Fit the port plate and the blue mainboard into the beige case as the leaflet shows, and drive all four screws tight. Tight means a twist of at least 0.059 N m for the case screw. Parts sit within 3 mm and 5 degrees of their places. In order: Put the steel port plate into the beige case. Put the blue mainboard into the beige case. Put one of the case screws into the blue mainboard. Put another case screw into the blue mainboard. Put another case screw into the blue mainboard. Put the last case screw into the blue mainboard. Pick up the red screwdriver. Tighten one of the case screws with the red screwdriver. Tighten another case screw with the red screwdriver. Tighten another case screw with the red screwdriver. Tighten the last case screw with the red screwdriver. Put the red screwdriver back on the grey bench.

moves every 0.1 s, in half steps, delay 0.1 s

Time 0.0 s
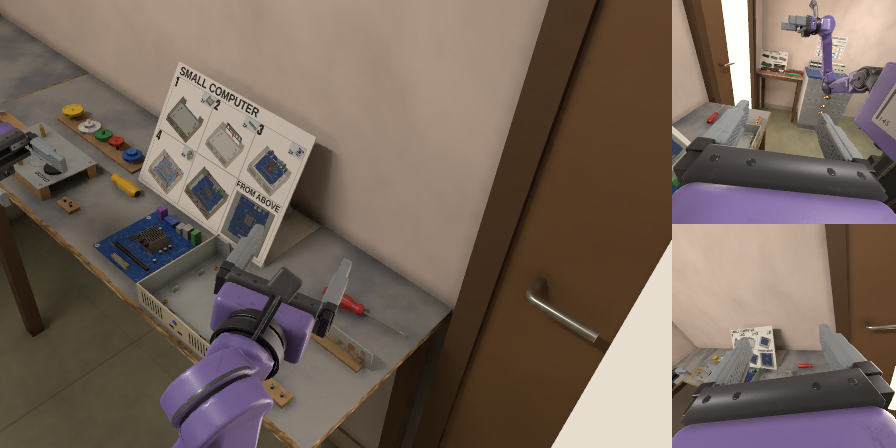C540 R501624387528507596595514471094e472696301 L395662456581507442442507419094e282628448

hold
R500494500 L500494500
R500480500e500480500 L500480500e500482500
R500462500e500462500 L500462500e500462500
R500444500e500446500 L500444500e500446500
R498438500e500440500 L498440500e500440500
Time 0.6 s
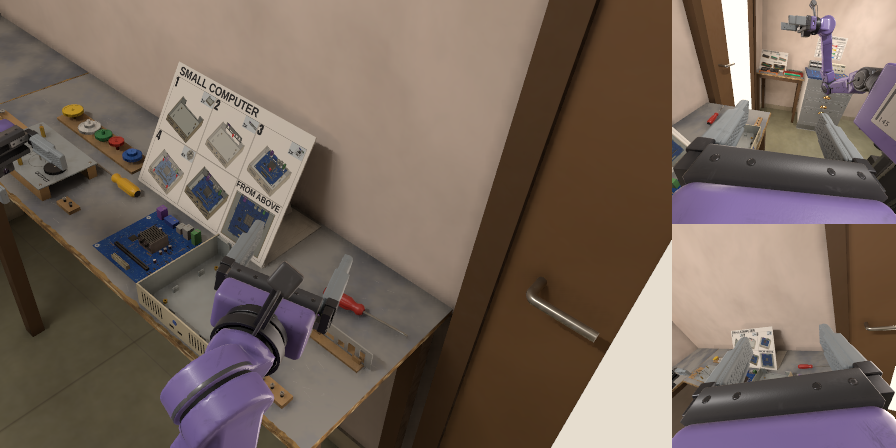C540 R501621387528507596595514471094e472692301 L395659456581507442442507419094e282624448

R498442500e498442500 L500444500e500440500
R500458500e498456500 L500458500e500454500
L500476500
hold
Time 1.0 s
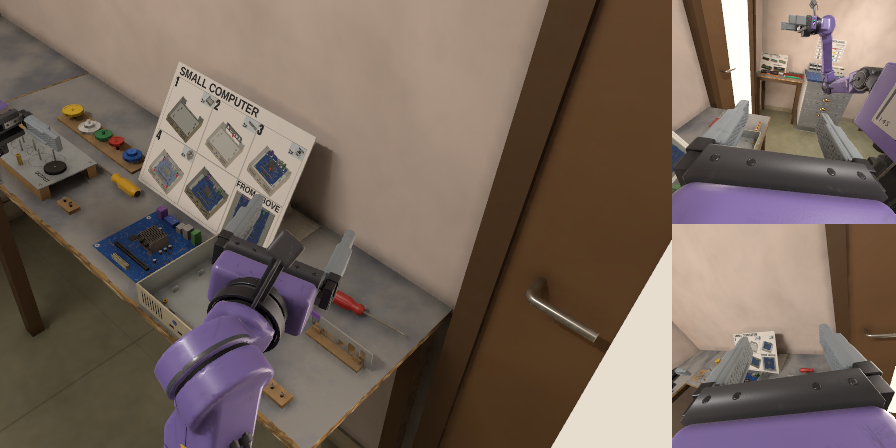C540 R500612387528507596595514471094e472684301 L395650456581507442442507419094e282616448

R500496500
hold
hold
hold
hold
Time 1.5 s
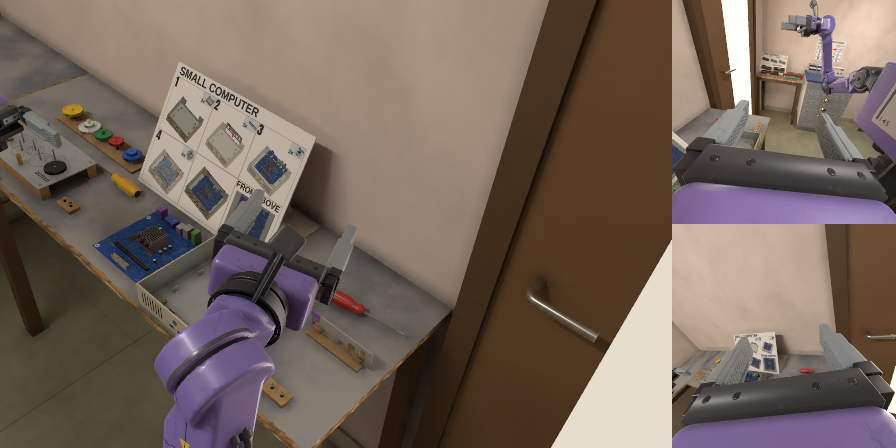C540 R501612387528507596595514471094e472684301 L395650456581507442442507419094e282616448

B503500498
B513500492
B528500481
B543499471
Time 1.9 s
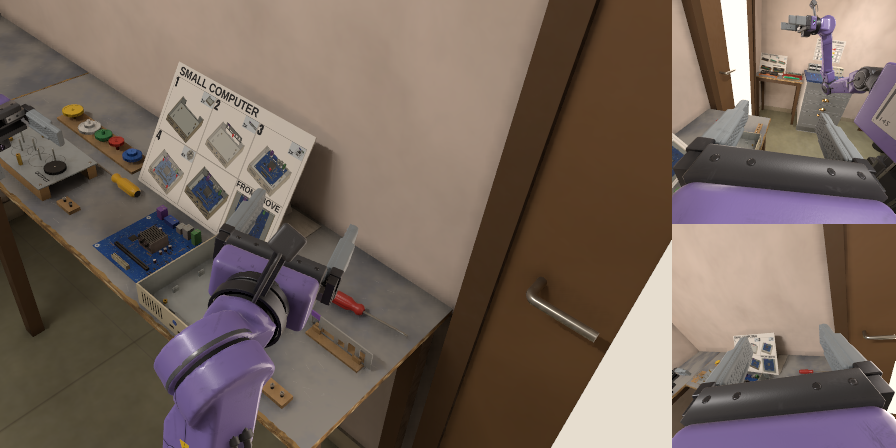C540 R503611387531506595594514469094e473684303 L399649458580507441440507420094e287616454

R511506511 L509506511 B554498463
L509504507 B560498460
B562498460
L500498496 B559498461
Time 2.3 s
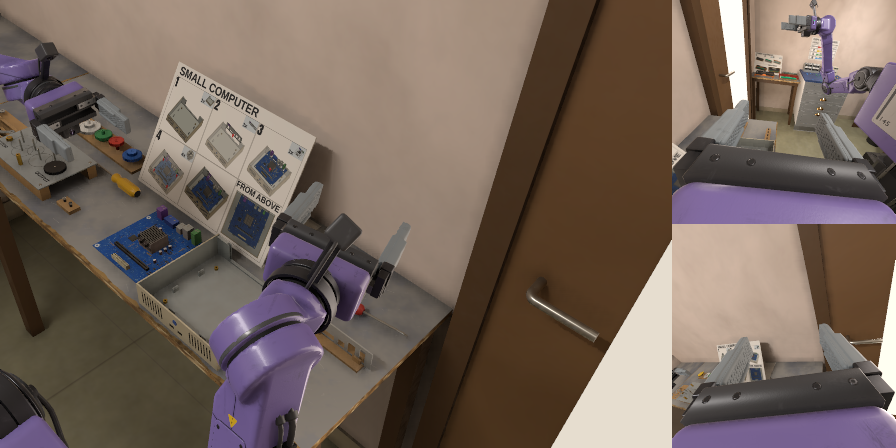C540 R520612392541507591590515459094e480684310 L424650473573507432432506427094e311616480

B551498465
B539499474
B524499485
R492496495 L492496495
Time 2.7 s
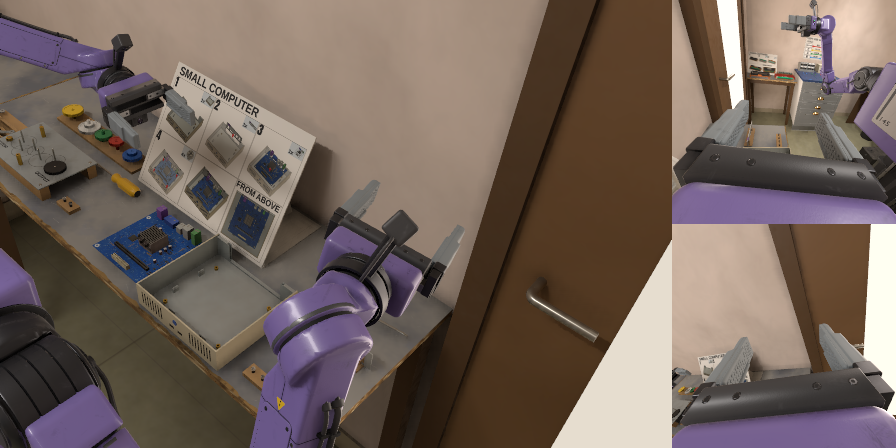C540 R533612393548507588586515452094e486684314 L444650482567507426426506433094e331616498

hold
hold
hold
hold
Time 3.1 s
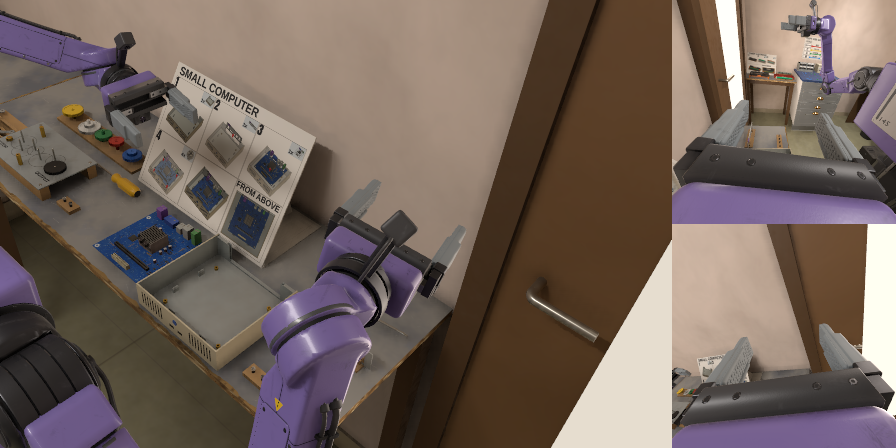C540 R531611392548507588586514452094e486684314 L442649481567507427426507433094e331616498

hold
L502500500
L502502498498496502500
L510506501497492506500
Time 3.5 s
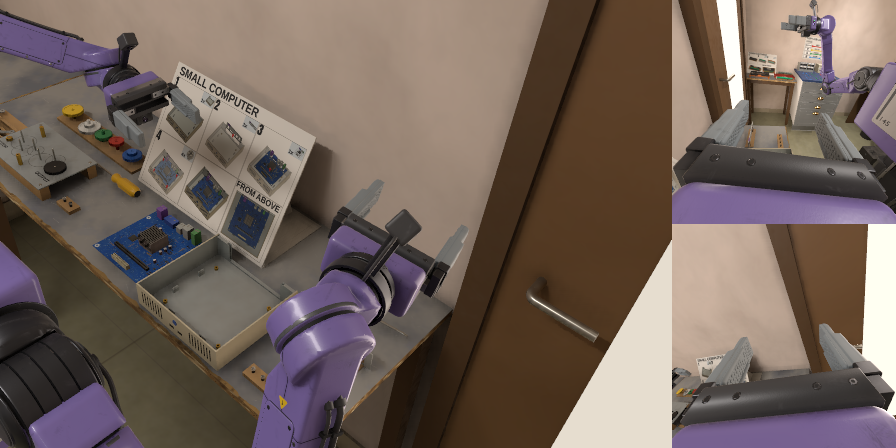C540 R532612392548507588586514452094e486684314 L443650481567507427426507433094e331616498

L520516506495484510500e498506502
L529522509493478513500e498508504
L535530511491472515500e495514508
L539538516488466519500e495514508
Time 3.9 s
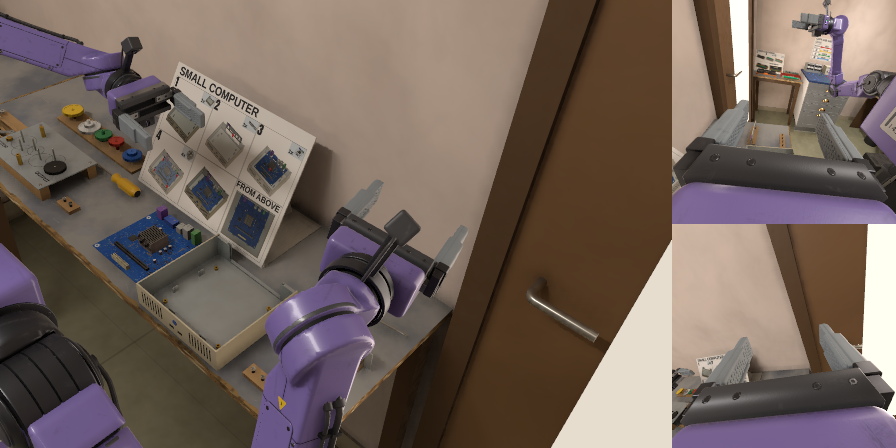C540 R532612392548507588586514452094e486684314 L446652482573509432432501427094e331617498

L540550520488460525500e495516508
L540562524487454529500e495516508
L537572530487450533500e493518507
L531582531486446537500e493518507
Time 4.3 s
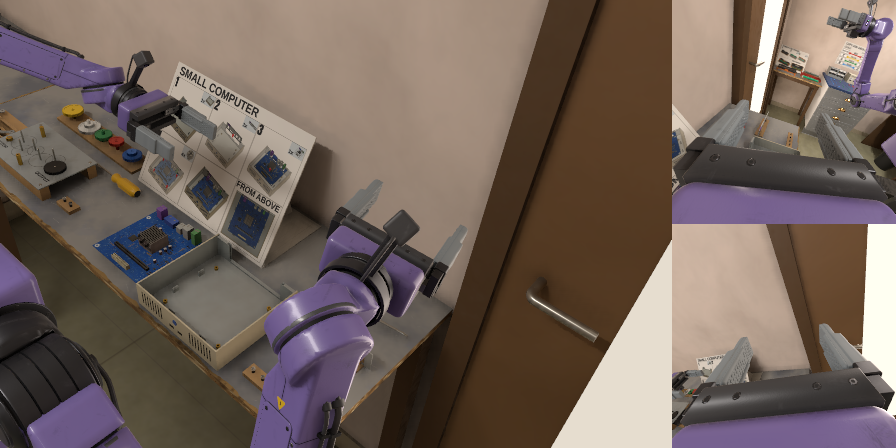C540 R532612392548507588586514452094e486684314 L453661486585516450452486413094e330619499

L521592534488442541500e493520507
L509598537490440543500e491522509
L494606538492440545500
L478608536493438548500
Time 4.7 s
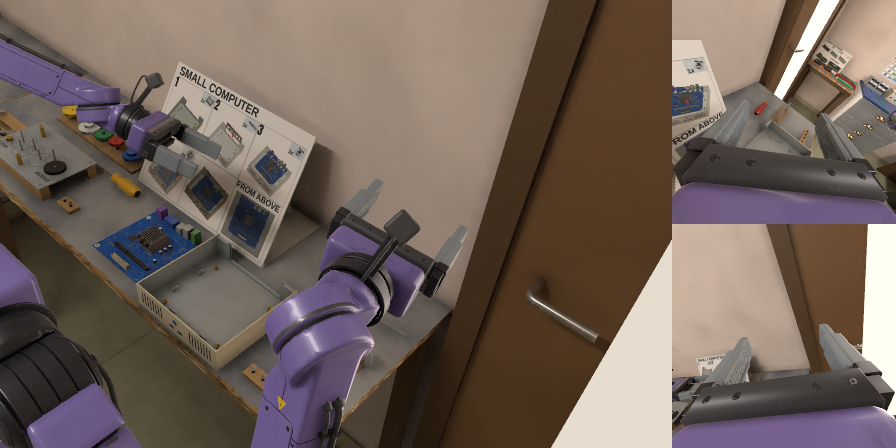C540 R532612392548507588586514452094e486684314 L456675491591533476485473405094e329623501

L461610532495438550500
L445606529497440552500
L431602526499442552500
L419594522499444550500e498510502
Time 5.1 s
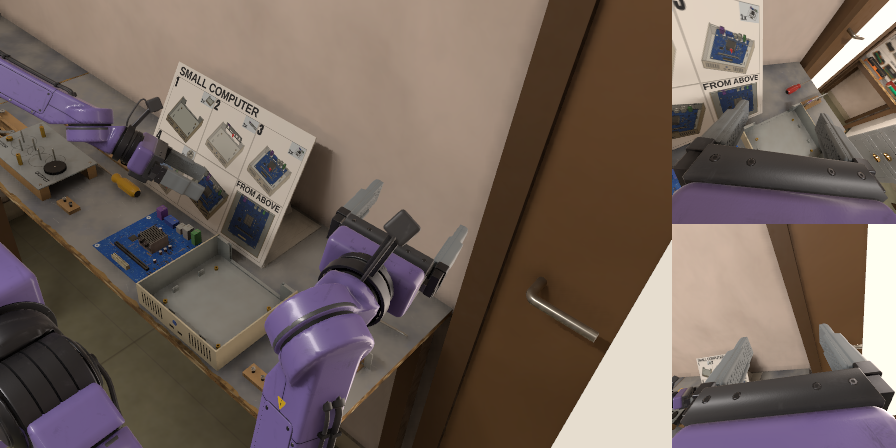C540 R532612392548507588586514452094e486684314 L449692496583556504523472407094e327627502

L412584518501446548500e500512502
L407574511502450546500e496516504
L403564507502454544500e496516504
L403554503502458542500e496514504
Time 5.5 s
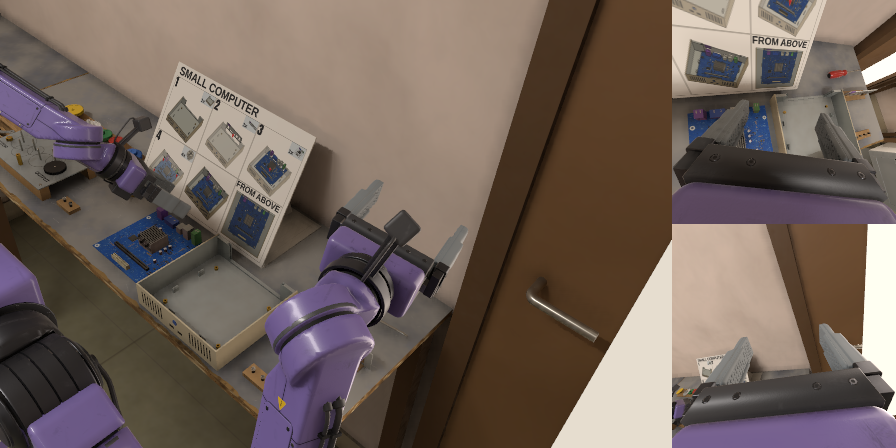C540 R532612392548507588586514452094e486684314 L437703498566572522550480416094e327629503

L408544499500462538500e498510502
L416534496501466534500e496510504
L426526495501472528500e500510502
L438520494502476524500e498508504
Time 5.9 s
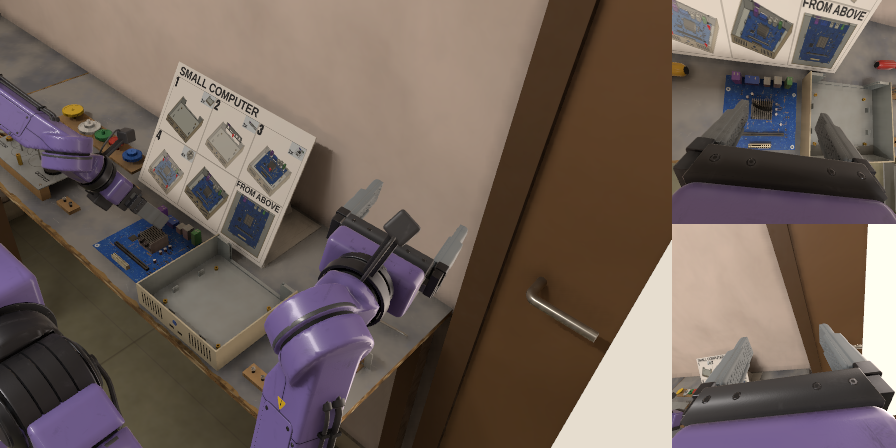C540 R532612392548507588586514452094e486684314 L423710498545583533569492428094e325631503

L452514495502482518500e502506502
L468508497501488512500
hold
hold
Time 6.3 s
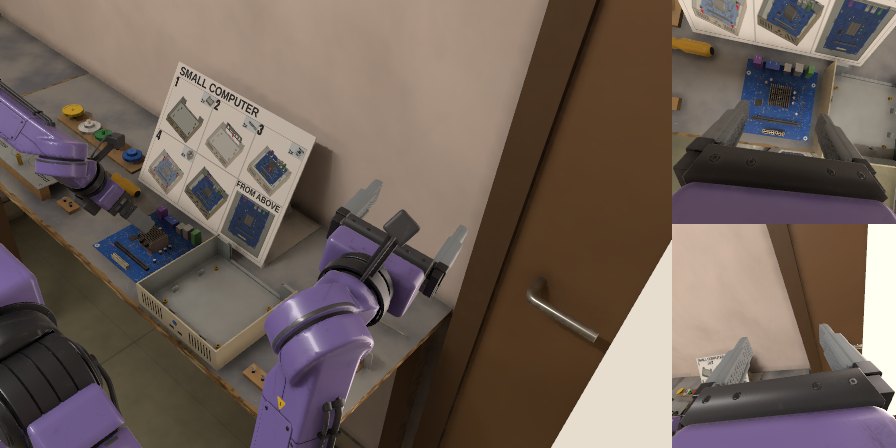C540 R532612392548507588586514452094e486684314 L416712497533586538576499435094e325633503

hold
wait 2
R503496494500502498500
R509490485502506496500e503504506
R519482472505512494500e505508513
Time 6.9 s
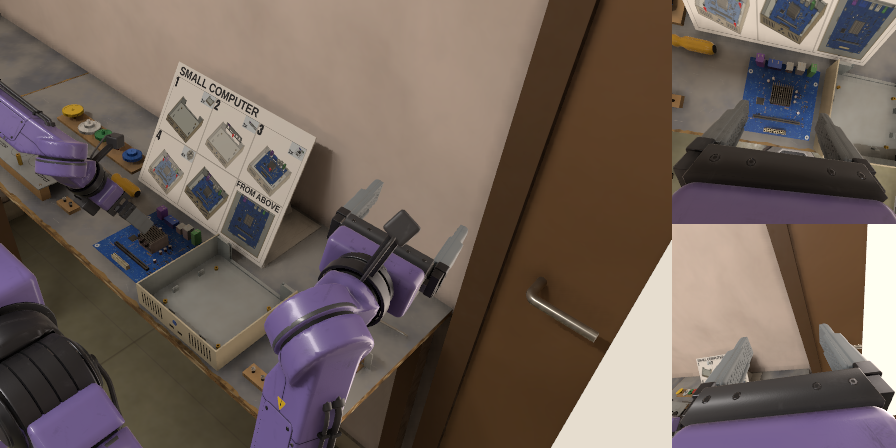C540 R532611392548507587586514451094e486684314 L416712497532587538576500435094e325633503

R530474457507518493500e510512523
R540466442511524491500e511514529 L500500500
R547460426513528489500e514518538
R555456409515534487500e520518546
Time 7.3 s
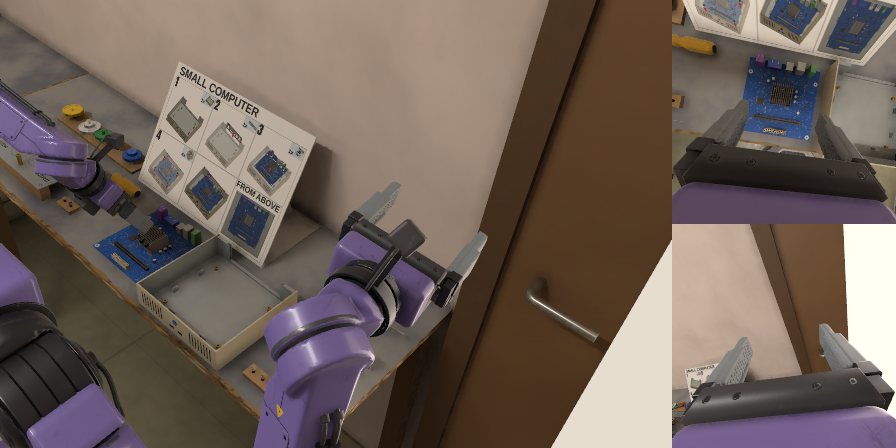C540 R537607384558500582581513443094e487686318 L416712497532587538576500435094e325633503

R560454393519540488500e523518556
R564454382521544490500e528514567
R563458371526546497500e533510577
R551470384532534505500e536504590
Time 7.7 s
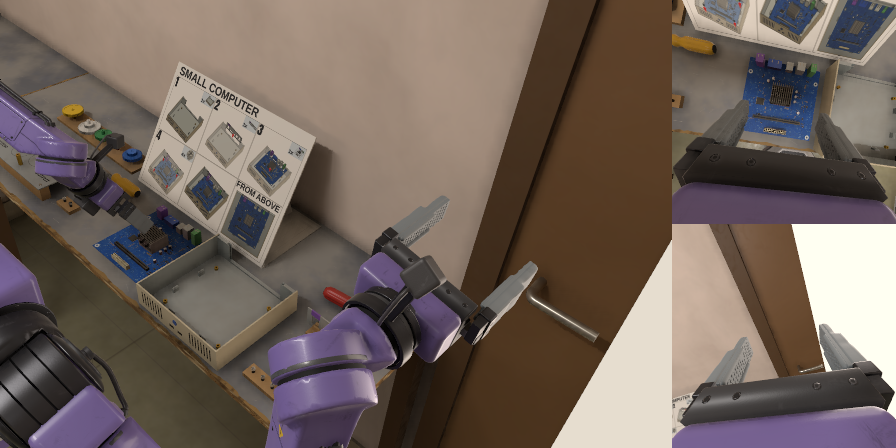C540 R547599366574488567568515428094e491688328 L416712497532587538576500435094e325633503

R518486441546496521500e536504606
R466494521561444534500e534500628
R405486589568396541500e532492648
R346464618567362537500e529474663
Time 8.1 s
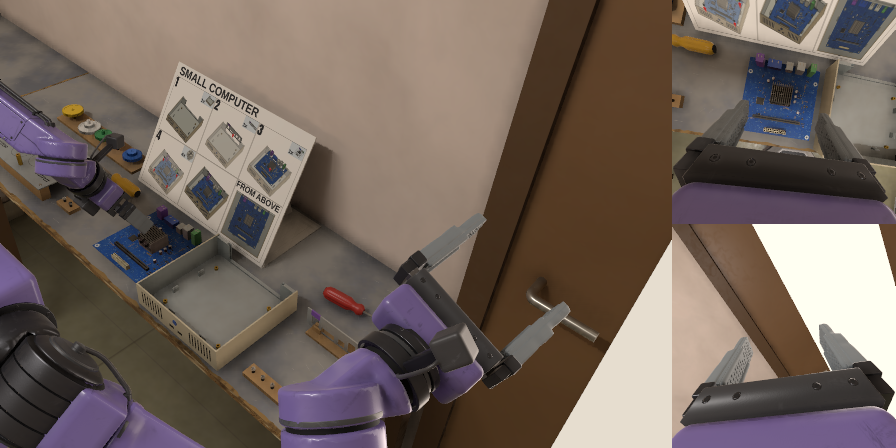C540 R548598361570481569570539440094e495689340 L416712497532587538576500435094e325633503

R296444611556342527500e524450671
R262430578543336510500e518426672
R304414507548370482500e508406664
R446398408580460459500e501394641
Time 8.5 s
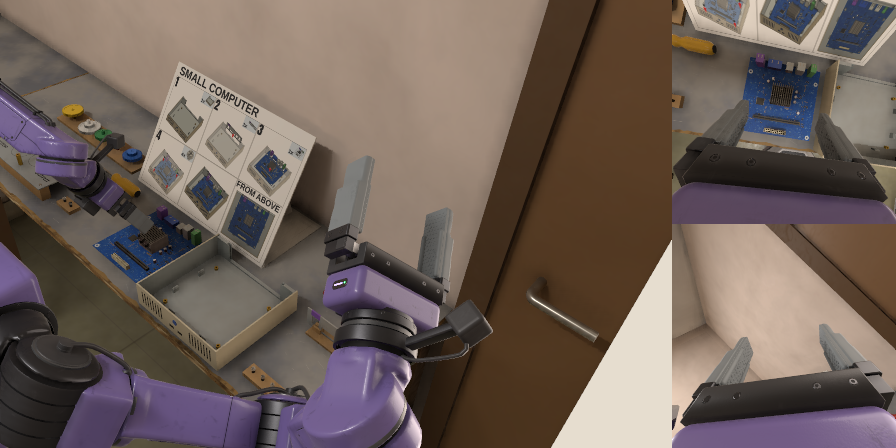C540 R519590377506461592579558519094e499684366 L416712497532587538576500435094e325632503

R610410318608558464500e495392612
R736460261618628489500e489396591
R791536253602656522500e485400577
R798614285576658549500e479402568
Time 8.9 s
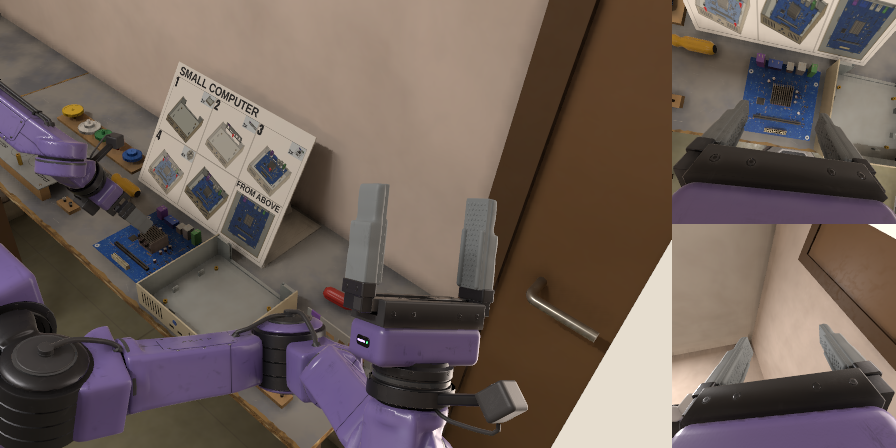C540 R537578347518416551594530515094e499664387 L416712497532587538576500435094e325633503

R777672340545644571500e474408564
R746706405520622586500e469410555
R712720464499596592500e469414547
R678716513485574591500e468420541
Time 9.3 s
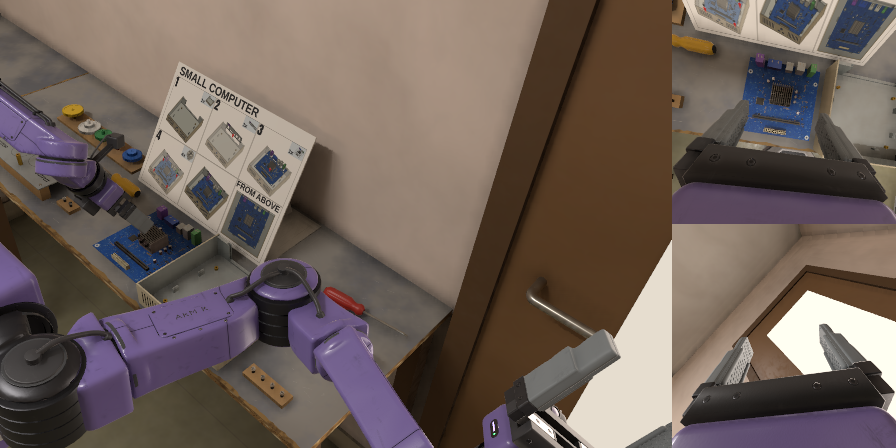C540 R577605327569428503568563464094e495650396 L416712497532587538576500435094e325632503

R642698548474552586500e466430537
R610672571468536577500e469436529
R579640578468522565500e472444523
R557610576471514551500e476456518
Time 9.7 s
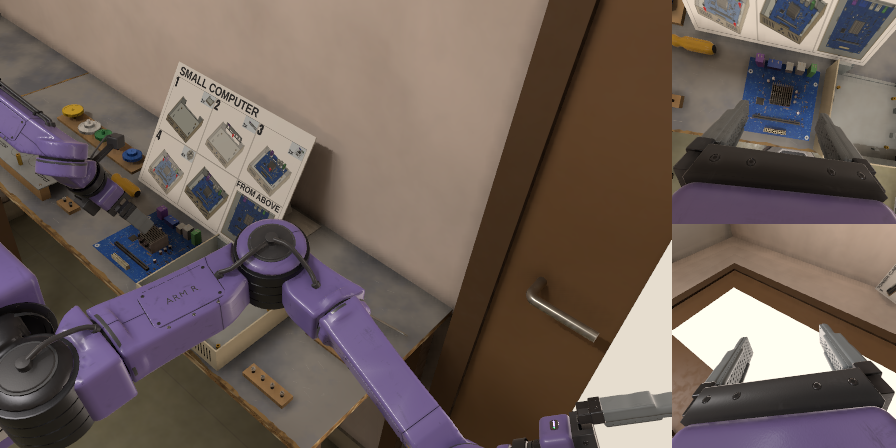C540 R596630334590457492531576443094e491643400 L416712497532587538576500435094e325633503

R536578560476506538500e483466510
R522550542484502525500e489476505
Re494488503
R505512509
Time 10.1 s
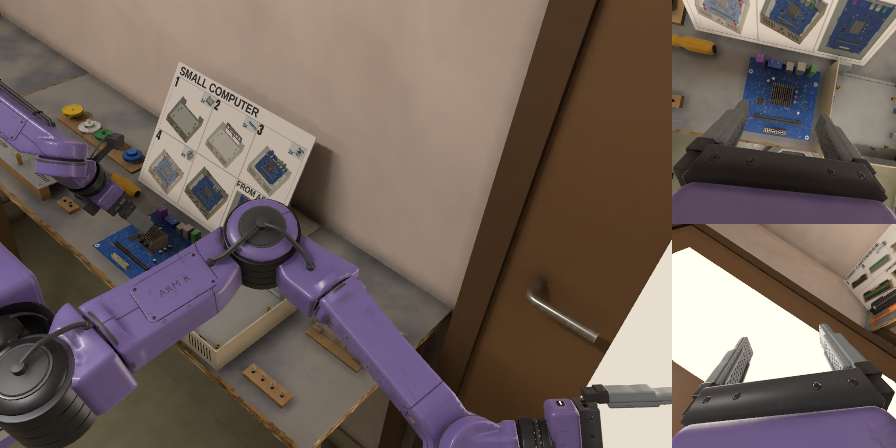C540 R602642343596474492514573433094e488637402 L416712497532587538576500435094e325633503

hold
hold
hold
hold
R489506511512506499460
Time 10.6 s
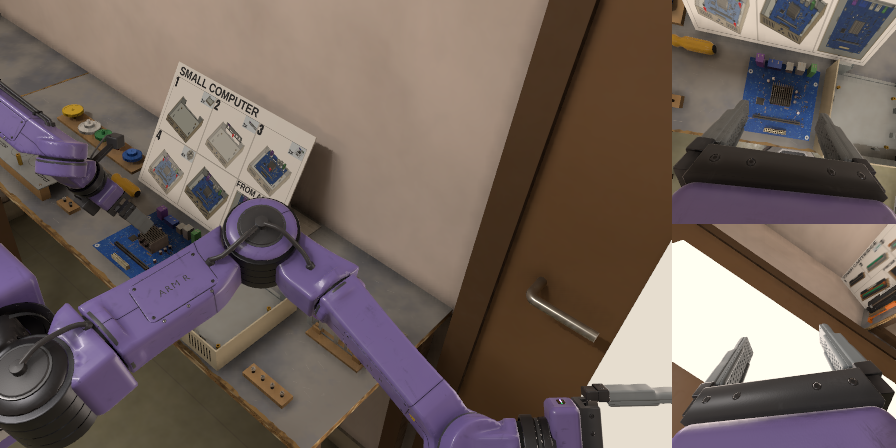C540 R602643344597476493513572432094e488636402 L416712497532587538576500435094e325633503

R478510524524510498460
R464518543542518498460
R455522554555522497482
R448528561563526496500
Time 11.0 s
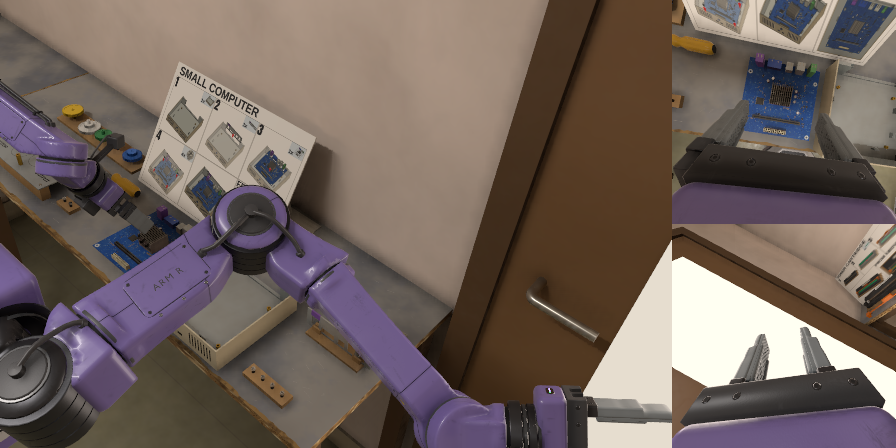C540 R599645347596477484510581442036e484634405 L416712497532587538576500435094e325633503

R446532565567526496500
R443534567567528496500e422456537
R443536569569528497500e428440519
R443538569568528499500e438426500
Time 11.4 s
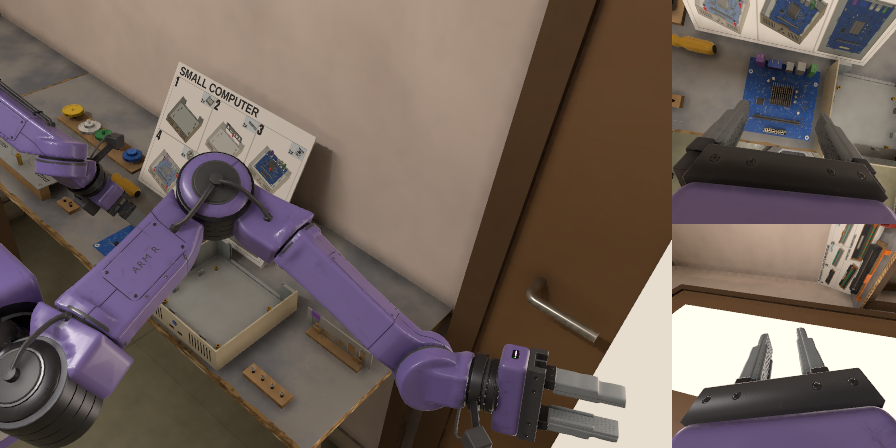C540 R590650357592484464506596472036e472628412 L416712497532587538576500435094e325633503

R443540569568528499500e452414479
R443540569568530501500e466408461
R443540571566532500500e481408448
R443542571566534502500
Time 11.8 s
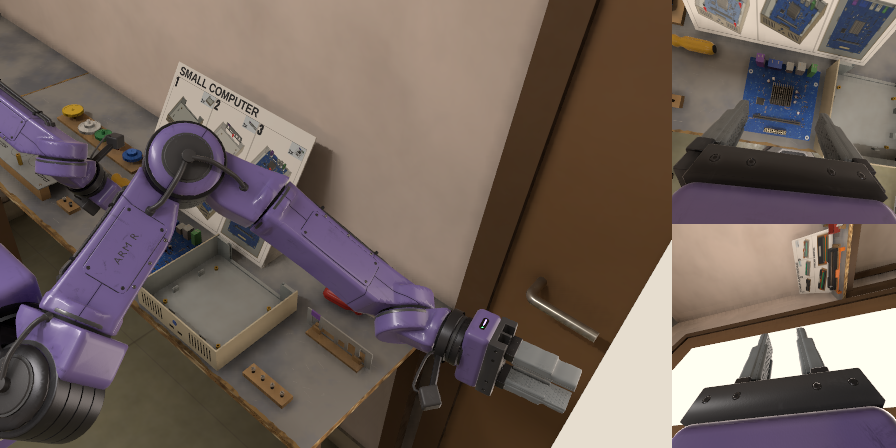C540 R581656368585499447506600507036e464616411 L416712497532587538576500435094e325633503

R441544569564536504500
R441544569564538508500
R441546569561540512500
R441546571559544514500
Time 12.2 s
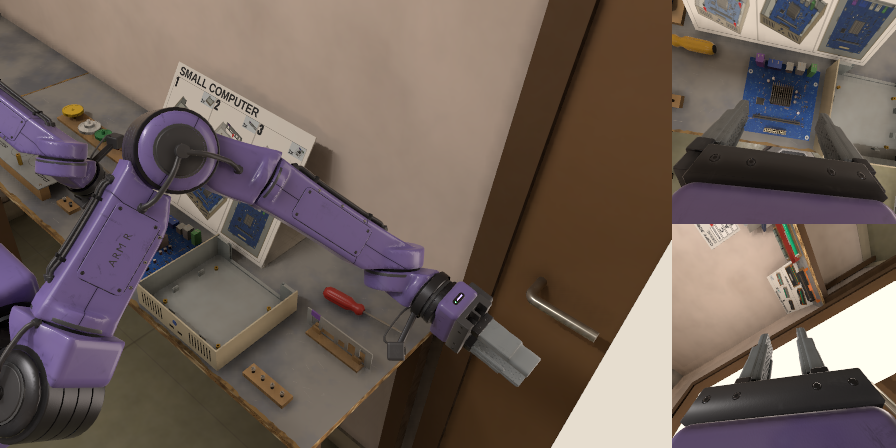C540 R571663380572523435509591542036e462604403 L416712497532587538576500435094e325632503

R441548569559546516500
R439548570559546518500
R441548571559546518500
R439548572557546517500e526500478
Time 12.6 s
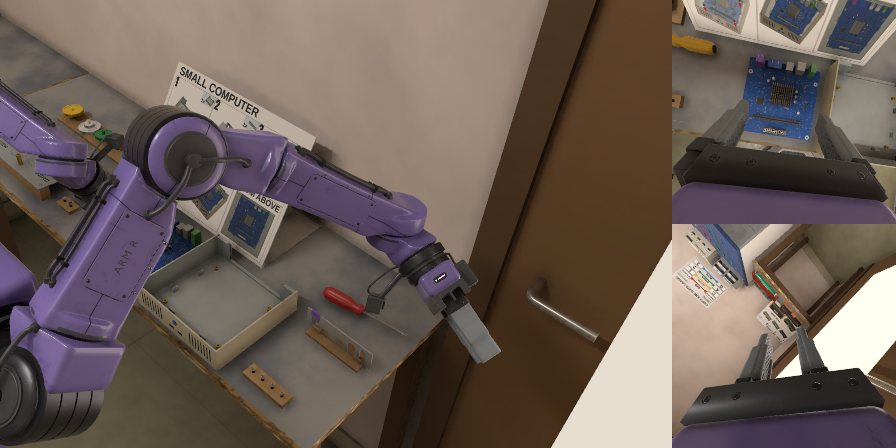C540 R563669389556546431514577562036e465602400 L416712497532587538576500435094e325632503

R441546573557546517500e528504481
R441546575557546517500e528504481
R440546579558546520500e530502477
R438548580558544522500e533502473
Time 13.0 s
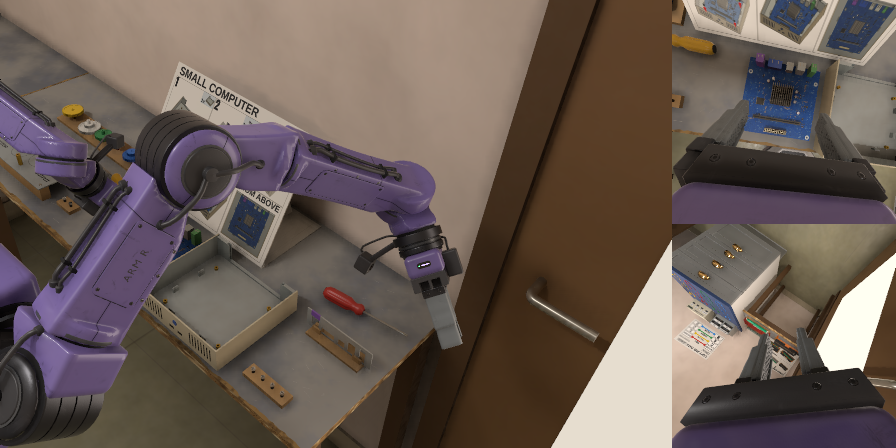C540 R554676401534570437524558578036e469603397 L416712497532587538576500435094e325633503

R438548582558542524500e533502469
R438548584558542526500e535504467
R437548586558540528500e538504461
R435550588557538530500e549506448
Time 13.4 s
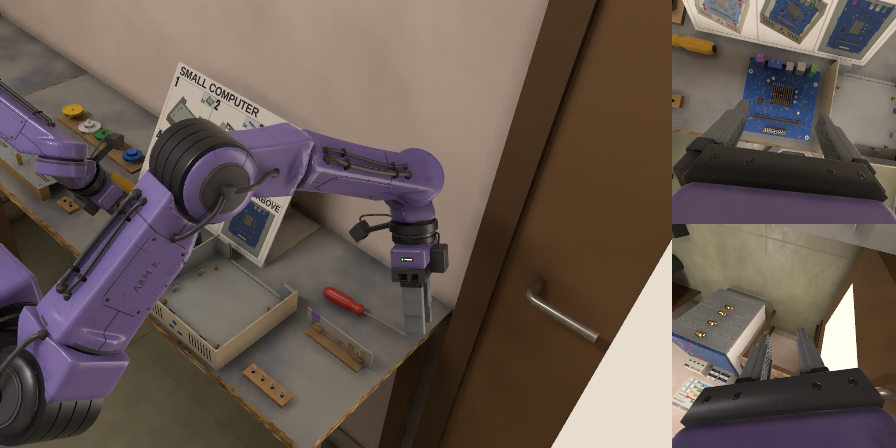C540 R544684413513589456537537585036e474603393 L416712497532587538576500435094e325633503

R435550590557536532500e561512433
R435550592557534534500e570520422
R435548594559534536500e576532415
R437546594559532536500e579544413
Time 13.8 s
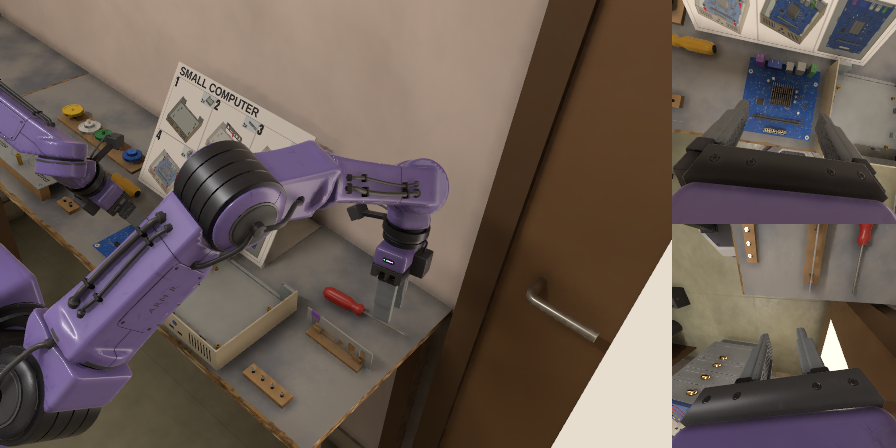C540 R533693429488599487550517585036e484605381 L416712497533587538576500435094e325633503

R437546594559532536500e577556413
R442550585553528533500e572566421
R451558574544524526500e565574434
R463572555530518519500
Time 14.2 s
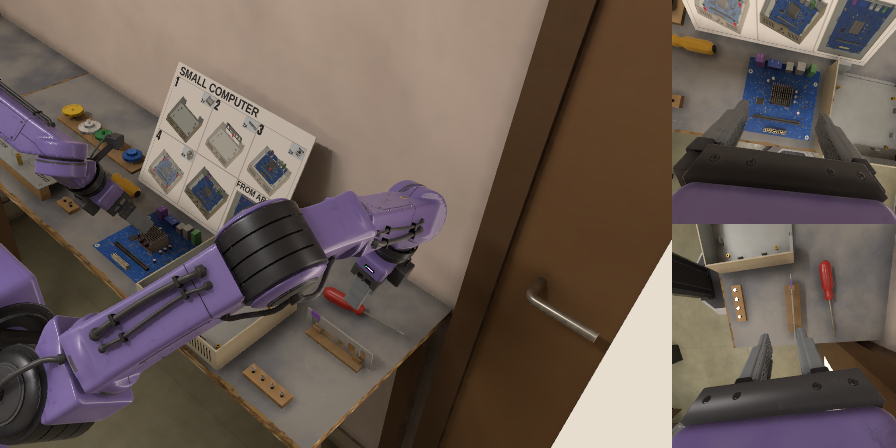C540 R525699441473595515560505580036e493612372 L416712497533587538576500435094e325633503

R474584538521512512500
R482588522
R487582513e524556500
R491560505e518542502
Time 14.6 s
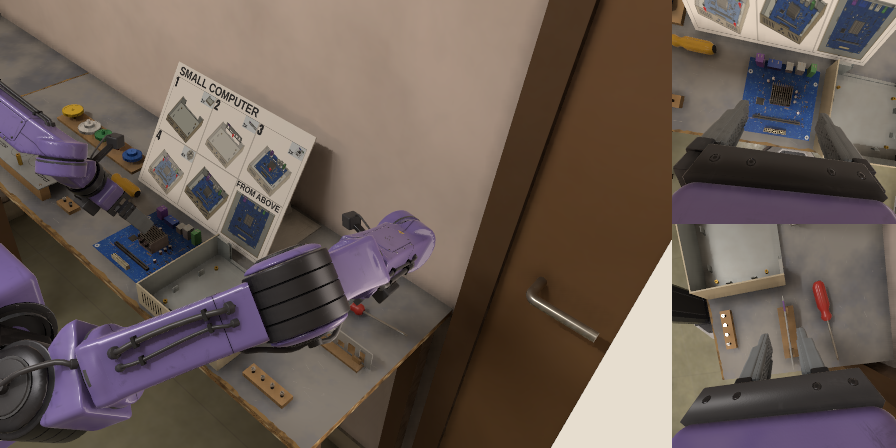C540 R520713448468591527564500577036e501624368 L416712497532587538576500435094e325633503

Re510526497
hold
hold
hold
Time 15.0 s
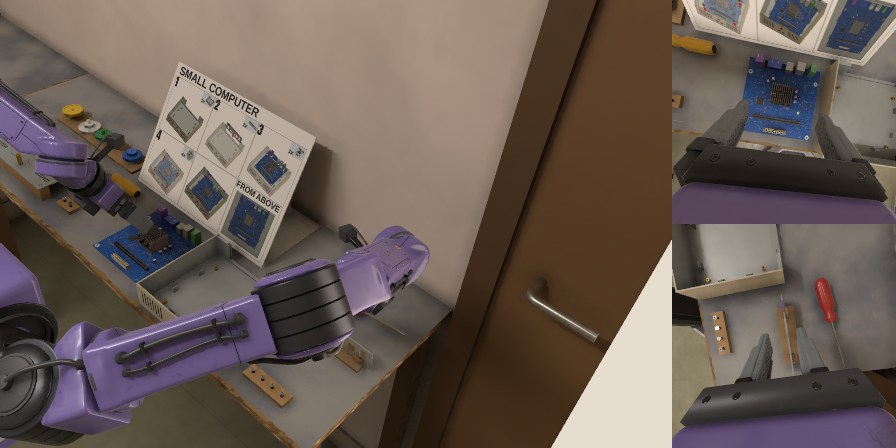C540 R519717448468591527565500576036e502627368 L416712497532587538576500435094e325633503

hold
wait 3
R495522508500500500494 L505522509500500500468
R491546513 L512542519
R486568519 L519566530
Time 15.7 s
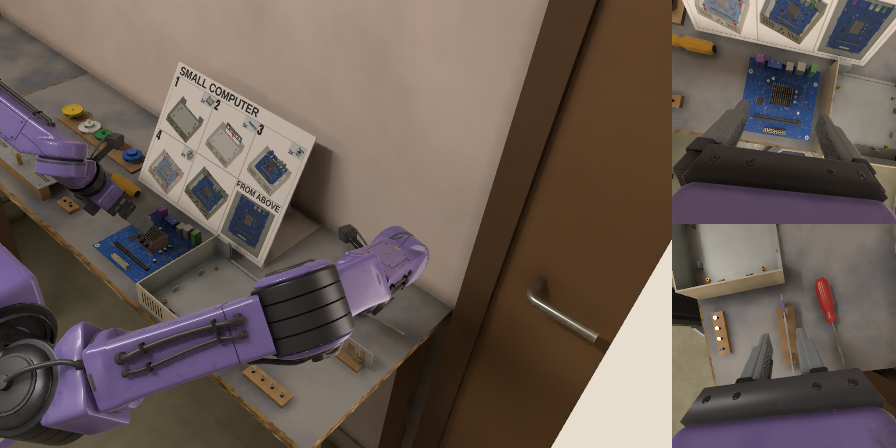C540 R519718448468591528565500576030e502628369 L416713498533587538576500435067e326634504

R488576519 L523576536500502500500
R491574513500502500500 L521572534
R493570507 L519564528
R496566502 L516554524
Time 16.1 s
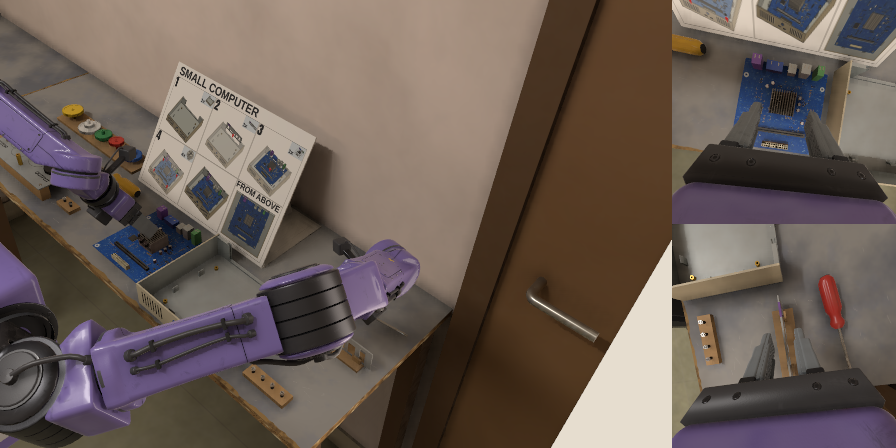C540 R518729451467591527565500576030e503633373 L419723502532587538576500435062e330637505

R498560500 L516548520
R500544500 L516544520
L516540518
L511530513
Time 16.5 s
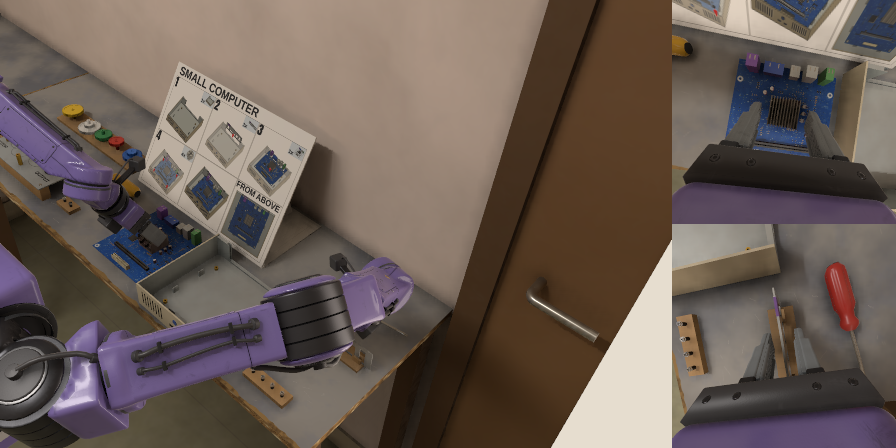C540 R517738451468591527565500576030e504639375 L421731506533587538576500435062e335641507

hold
hold
R500500500500500500470 L500500500500500500460
R500500500 L500500500500500500460
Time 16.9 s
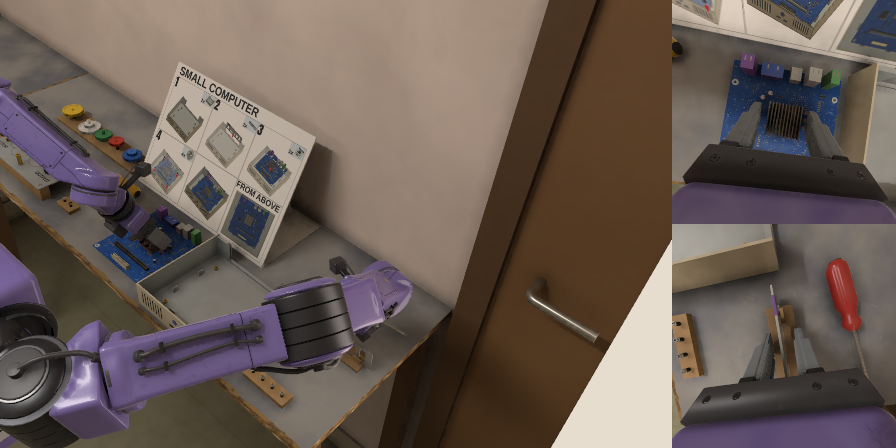C540 R517739451468591528565500576030e504640375 L423735507533587538576500435062e337643507

L500500500500500500460
L500500500500500500490
L500500500500500500490
L500500500500500500490
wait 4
R500480500 L500490500
R500458500 L500480500
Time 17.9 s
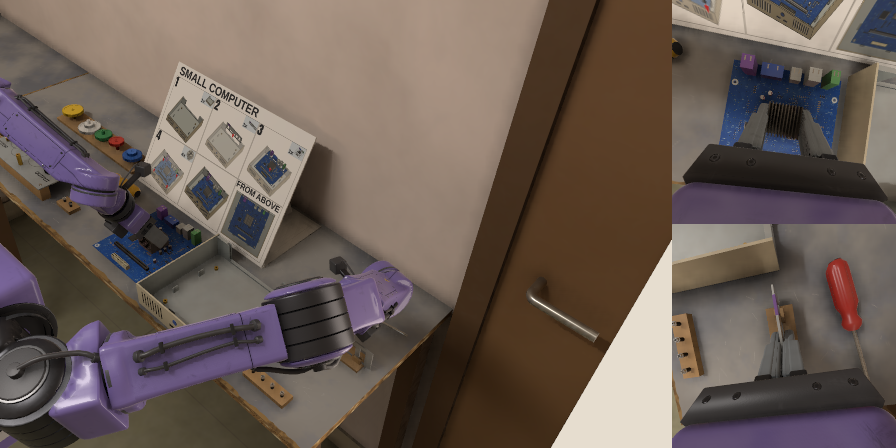C540 R517739451468591528565500576006e504640375 L423735507533587538576500434044e337643507

R500428500 L500462500
R496408504 L500450500
R476410520 L500438498
R452426542 L500434498
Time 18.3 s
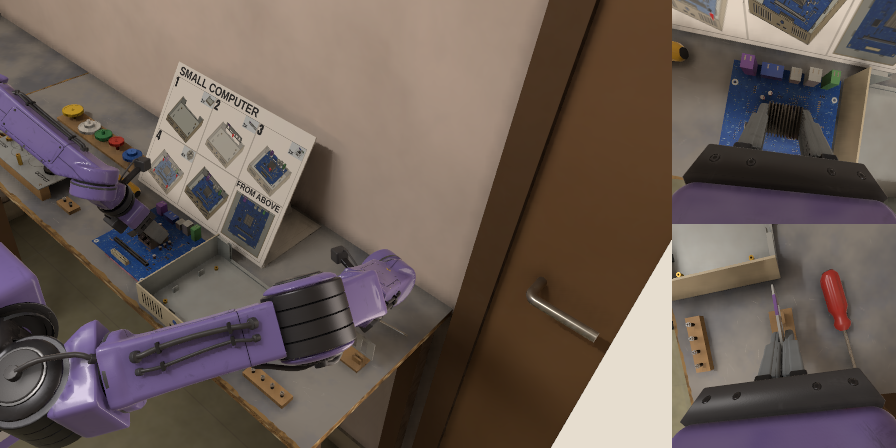C540 R517731451468591528565500576006e503635373 L423731508533587538576500435044e335641507

R425454569e478464542 L500436500
R407476588 L500442500
R394490600 L500458500
R388496604
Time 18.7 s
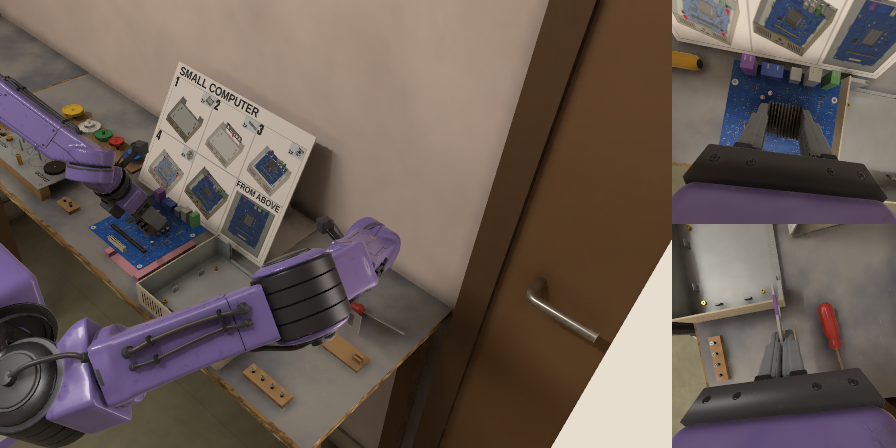C540 R508722459468591527565500576006e501629377 L423722507533587538576500435044e332636506

R386498604e466508577
R386500604
R390500600
R398500595
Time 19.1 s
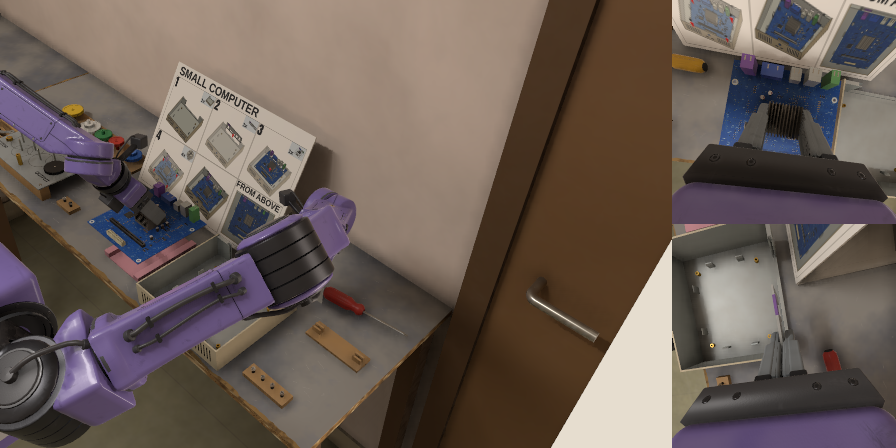C540 R491721475468591527565501576006e495629389 L423719507533587538576500435044e332635505

R416506576
R441512555
R465512531
hold
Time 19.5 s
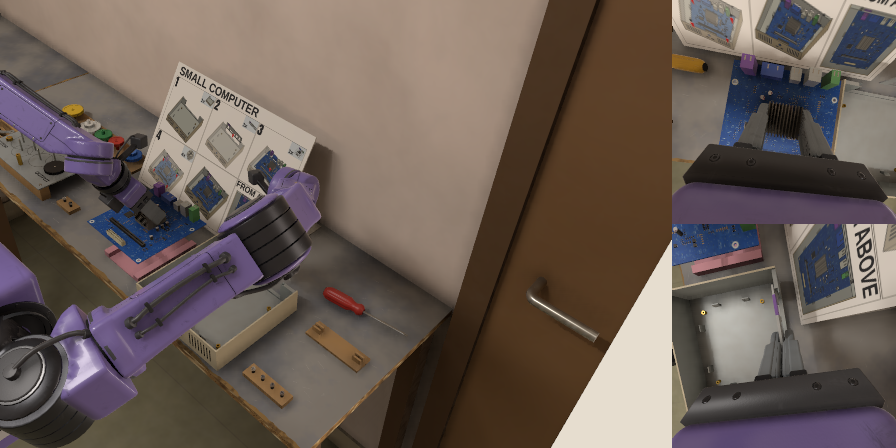C540 R476723489468591527565501576006e488633401 L423719508533587538576500435044e332635505

hold
hold
R500500500
hold
hold
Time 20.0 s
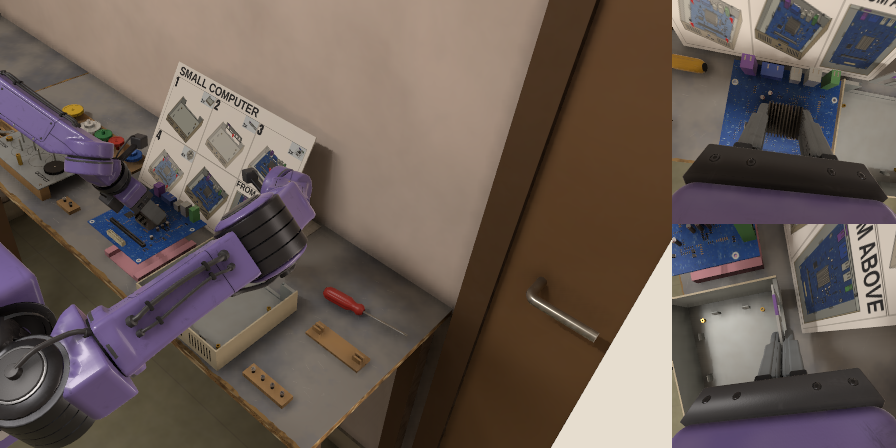C540 R475723490468591528565500576006e488633401 L423719507533587538576500434044e332635505

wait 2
R498506498
R496512496
R496518496
R498520498
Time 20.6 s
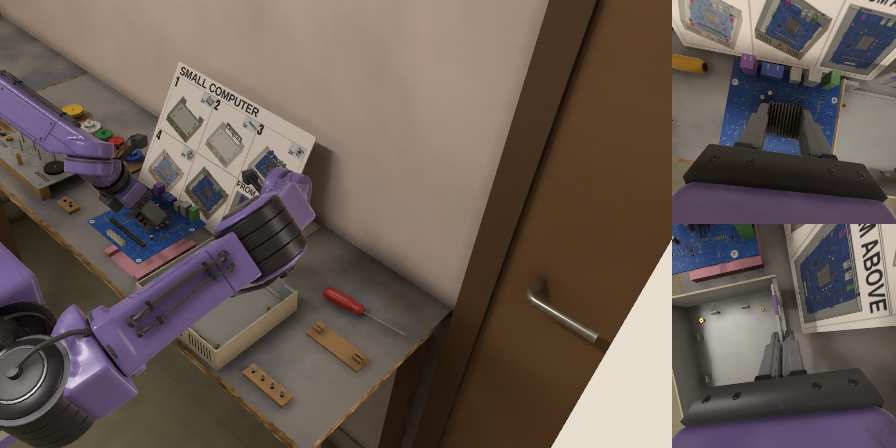C540 R474724490468591528565500576006e488634401 L423719507533587538576500435044e332635505

R500516498
R502510498
R502506500500500498500
R502502502
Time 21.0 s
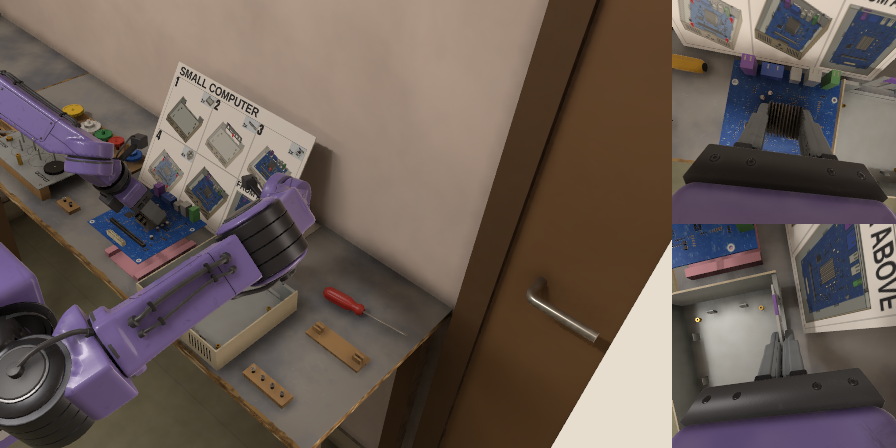C540 R474727490468591528565500576006e488636402 L423719507533587538576500435044e332635505

R498502502
R496502502
R496502498
R497502494
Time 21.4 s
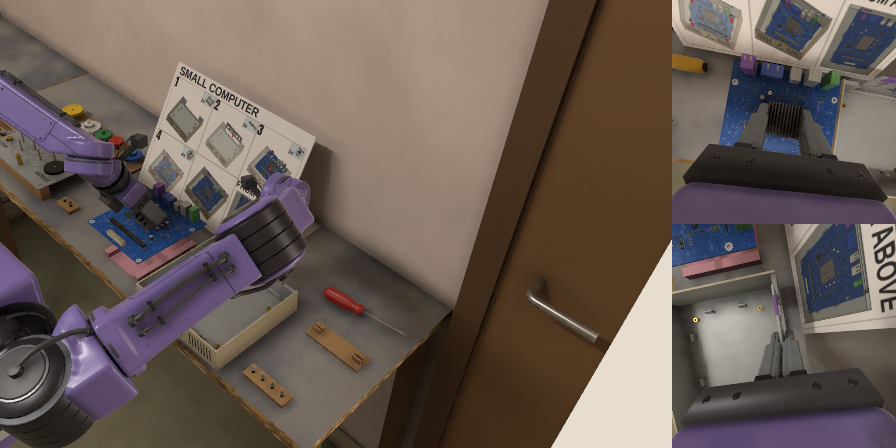C540 R474727490468591527565500576006e488636402 L423719507533587538576500435044e332635505

R501502494
R504502496
R504502500
R502502504
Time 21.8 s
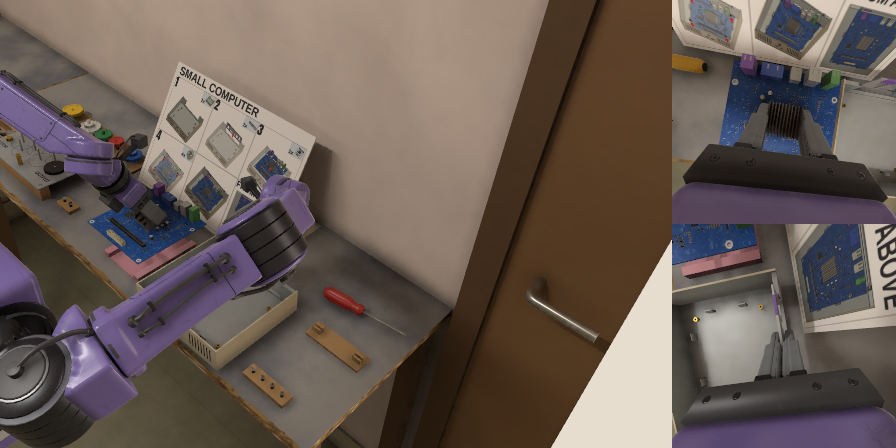C540 R474728490468591528565500576006e488636402 L423719507533587538576500435044e332635505

R498502504
R496502502
R496502500
R498502496
